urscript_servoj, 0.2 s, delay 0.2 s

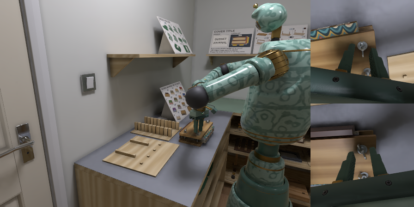R joints 83 23 -106 95 -128 85 39, 436 -84 93, 1 0 -100, 20 -98 1, 30. L joints 66 40 -91 118 92 -100 89, 352 138 93, 2 -2 -100, 37 93 -1, 30. Torso joints 405. Base. Camera 42 1115 507, 50 -83 -25, -85 -52 0
servoj([1.4480, 0.3995, -1.8437, 1.6513, -2.2270, 1.4783, 0.6858]) # right
rq_move(185) # right
servoj([1.1597, 0.6926, -1.5878, 2.0663, 1.6062, -1.7411, 1.5586]) # left
rq_move(185) # left
set_torso([0.405])
set_base([0.000, 0.000, 0.0000])

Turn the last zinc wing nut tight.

servoj([1.4158, 0.3941, -1.8455, 1.6304, -2.2479, 1.4542, 0.7176]) # right
rq_move(236) # right
servoj([1.1278, 0.6868, -1.5921, 2.0364, 1.5650, -1.7145, 1.5064]) # left
rq_move(236) # left
set_base([0.000, 0.000, 0.0001])
